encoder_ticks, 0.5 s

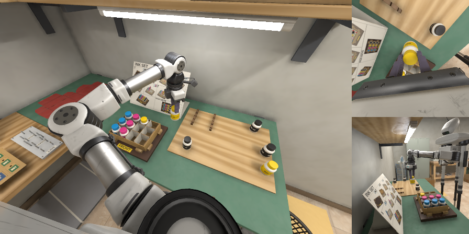R joints -69 99 80 104 79 97 18, 704 135 205, 0 0 -100, -81 -58 0, 35. Torso joints 630. Base. Head 14 46. Camera 248 19 623, 68 17 -72, 24 -97 0
1259,3179,2957,3235,2941,3157,2251,35,630,0,0,2048,2205,2569

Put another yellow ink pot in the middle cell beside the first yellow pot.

1104,3169,2952,3225,2951,3167,2418,30,630,0,0,2048,2205,2569
